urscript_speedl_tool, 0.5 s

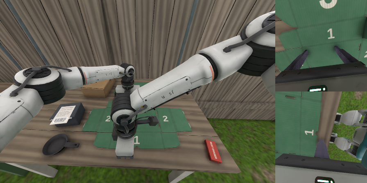R -36 438 146, 0 100 -3, 0 -3 -100, 0. L -53 455 388, 0 99 -13, 100 0 -1, 120. Base. Camera 471, 0 62 78, 100 0 0

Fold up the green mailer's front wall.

speedl(in_tool([-0.001, -0.022, 0.037, 0.00, 0.00, 0.00]), a=5) # right
rq_move(255) # right
speedl(in_tool([0.000, 0.000, 0.000, 0.00, 0.00, 0.00]), a=5) # left
rq_move(16) # left
set_base([0.000, 0.000, 0.000])
